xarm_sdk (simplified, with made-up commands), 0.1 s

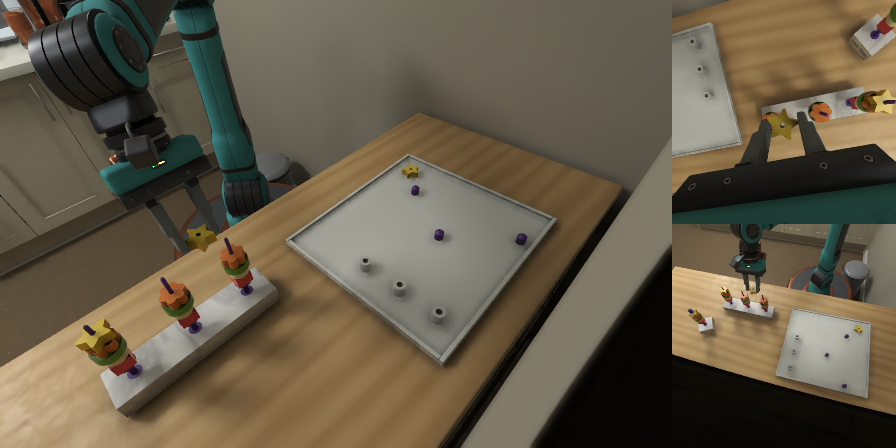R 582 -260 209, 34 4 -94, 10 -100 0, 37. Camera 974 -306 540, -58 42 -70, 63 77 -6
arm.set_servo_cartesian([581.7, -259.6, 208.8, -179.8, -20.2, 5.5])
arm.set_gripper_position(283)

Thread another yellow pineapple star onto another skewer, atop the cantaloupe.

arm.set_servo_cartesian([579.1, -274.0, 203.4, -179.7, -20.1, 4.9])
arm.set_gripper_position(272)
